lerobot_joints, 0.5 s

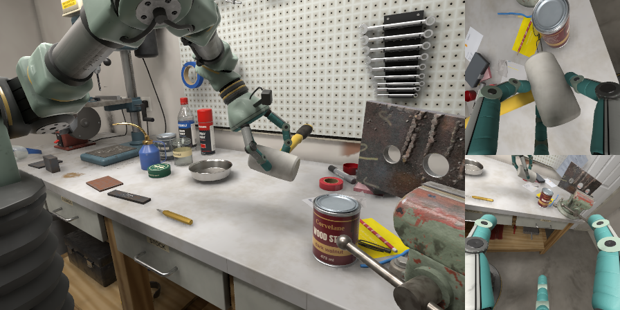R joints 66 37 -43 145 -129 80 -76, 374 7 261, 29 85 -44, 92 -38 -13, 142, tips 0 -82 147, 71 41 147, -71 41 147. L joints 116 0 100 126 -48 -93 -3, 388 519 163, 49 14 -86, 17 -98 -7, 53, tips 0 45 146, 20 -16 144, -26 -19 145. Torso joints 406. Camera 687 -11 349, -59 76 -28, 80 60 -6
{"right_j1.pos": 65.6, "right_j2.pos": 37.0, "right_j3.pos": -42.6, "right_j4.pos": 144.5, "right_j5.pos": -129.5, "right_j6.pos": 80.4, "right_j7.pos": -75.8, "right_grip.pos": 100, "right_thumb_x.pos": 0.0, "right_thumb_y.pos": -81.8, "right_thumb_z.pos": 146.7, "right_index_x.pos": 70.7, "right_index_y.pos": 40.8, "right_index_z.pos": 146.7, "right_middle_x.pos": -70.7, "right_middle_y.pos": 40.8, "right_middle_z.pos": 146.7, "left_j1.pos": 115.8, "left_j2.pos": -0.3, "left_j3.pos": 99.8, "left_j4.pos": 125.8, "left_j5.pos": -48.0, "left_j6.pos": -93.1, "left_j7.pos": -2.7, "left_grip.pos": 37, "left_thumb_x.pos": 0.0, "left_thumb_y.pos": 45.0, "left_thumb_z.pos": 146.0, "left_index_x.pos": 20.5, "left_index_y.pos": -16.4, "left_index_z.pos": 144.1, "left_middle_x.pos": -25.5, "left_middle_y.pos": -18.6, "left_middle_z.pos": 145.2, "t1.pos": 406.2}

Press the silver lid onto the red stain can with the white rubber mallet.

{"right_j1.pos": 65.6, "right_j2.pos": 37.1, "right_j3.pos": -42.6, "right_j4.pos": 144.7, "right_j5.pos": -129.5, "right_j6.pos": 80.4, "right_j7.pos": -75.8, "right_grip.pos": 100, "right_thumb_x.pos": 0.0, "right_thumb_y.pos": -81.8, "right_thumb_z.pos": 146.7, "right_index_x.pos": 70.7, "right_index_y.pos": 40.8, "right_index_z.pos": 146.8, "right_middle_x.pos": -70.7, "right_middle_y.pos": 40.8, "right_middle_z.pos": 146.8, "left_j1.pos": 110.6, "left_j2.pos": -11.5, "left_j3.pos": 101.3, "left_j4.pos": 112.7, "left_j5.pos": -50.8, "left_j6.pos": -78.9, "left_j7.pos": 16.6, "left_grip.pos": 27, "left_thumb_x.pos": 0.0, "left_thumb_y.pos": 14.4, "left_thumb_z.pos": 137.4, "left_index_x.pos": 10.6, "left_index_y.pos": 2.8, "left_index_z.pos": 136.1, "left_middle_x.pos": -4.5, "left_middle_y.pos": 6.3, "left_middle_z.pos": 131.2, "t1.pos": 406.3}
